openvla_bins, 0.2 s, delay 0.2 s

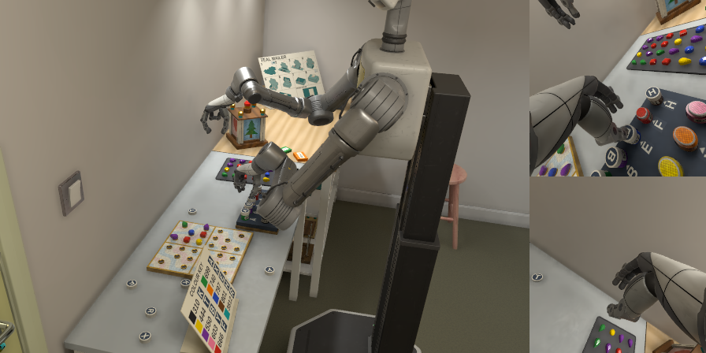R -188 -179 1885, -5 88 47, -98 -13 14, 39, tips 14 23 134, 25 78 135, 7 78 136, -11 44 71. L -67 55 1834, -9 86 51, 75 40 -53, 38, tips 14 -24 133, 26 -79 136, 7 -78 135, -11 -44 71. Base. Camera 990, 4 -88 -47

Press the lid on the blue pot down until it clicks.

128 128 128 128 128 128 97 128 128 128 128 128 128 128 128 128 128 128 128 121 120 122 128 128 128 99 128 128 128 128 128 128 128 128 128 128 128 128 128 128 128
